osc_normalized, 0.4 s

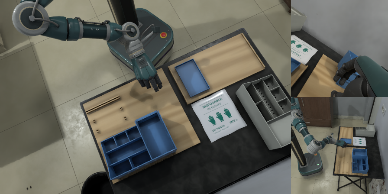R 492 -329 93, 41 -11 -90, 82 -39 42, 18, tips 15 31 125, 24 63 126, 6 63 125, -10 40 66, -22 39 59. Base. Camera 750 -540 1004, -27 15 -95, 74 67 -10

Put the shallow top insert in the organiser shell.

[-0.009, 0.572, -0.079, 0.015, 0.177, 0.001, 0.63, 0.000, 0.000, 0.000, 0.000, 0.000, 0.000, 0.000, 0.000, 0.000, 0.000, 0.000, 0.000, 0.000, 0.000, 0.000, 0.000, 0.000, 0.000]
